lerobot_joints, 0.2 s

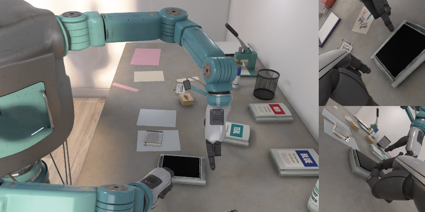R joints 83 -8 -82 41 -57 52 106, 539 183 12, -6 34 -94, -16 93 34, 0, tips 33 78 95, 28 110 122, 5 40 64. L joints 102 68 -96 95 94 -61 -28, 542 375 54, -10 26 -96, -62 74 26, 68, tips 15 10 124, 15 -102 125, 6 -44 75. Torso joints 179. Camera 869 -140 575, -61 58 -54, 69 72 0
{"right_j1.pos": 83.3, "right_j2.pos": -8.5, "right_j3.pos": -82.3, "right_j4.pos": 40.9, "right_j5.pos": -57.1, "right_j6.pos": 52.2, "right_j7.pos": 106.0, "right_grip.pos": 0, "right_thumb_x.pos": 32.8, "right_thumb_y.pos": 78.1, "right_thumb_z.pos": 94.8, "right_index_x.pos": 28.5, "right_index_y.pos": 109.7, "right_index_z.pos": 121.6, "right_middle_x.pos": 5.0, "right_middle_y.pos": 40.4, "right_middle_z.pos": 64.2, "left_j1.pos": 102.3, "left_j2.pos": 68.1, "left_j3.pos": -95.5, "left_j4.pos": 94.5, "left_j5.pos": 94.1, "left_j6.pos": -60.8, "left_j7.pos": -27.8, "left_grip.pos": 71, "left_thumb_x.pos": 15.4, "left_thumb_y.pos": 10.2, "left_thumb_z.pos": 123.6, "left_index_x.pos": 15.2, "left_index_y.pos": -102.2, "left_index_z.pos": 124.9, "left_middle_x.pos": 6.3, "left_middle_y.pos": -43.9, "left_middle_z.pos": 74.9, "t1.pos": 178.8}

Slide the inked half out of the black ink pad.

{"right_j1.pos": 82.3, "right_j2.pos": -9.2, "right_j3.pos": -82.2, "right_j4.pos": 39.2, "right_j5.pos": -57.1, "right_j6.pos": 52.1, "right_j7.pos": 104.4, "right_grip.pos": 0, "right_thumb_x.pos": 33.0, "right_thumb_y.pos": 78.0, "right_thumb_z.pos": 95.0, "right_index_x.pos": 28.6, "right_index_y.pos": 110.0, "right_index_z.pos": 121.8, "right_middle_x.pos": 5.0, "right_middle_y.pos": 40.4, "right_middle_z.pos": 64.1, "left_j1.pos": 100.9, "left_j2.pos": 68.2, "left_j3.pos": -95.9, "left_j4.pos": 95.1, "left_j5.pos": 93.3, "left_j6.pos": -59.0, "left_j7.pos": -27.4, "left_grip.pos": 71, "left_thumb_x.pos": 15.2, "left_thumb_y.pos": 10.2, "left_thumb_z.pos": 124.0, "left_index_x.pos": 15.1, "left_index_y.pos": -104.3, "left_index_z.pos": 124.7, "left_middle_x.pos": 6.3, "left_middle_y.pos": -43.9, "left_middle_z.pos": 74.8, "t1.pos": 178.8}
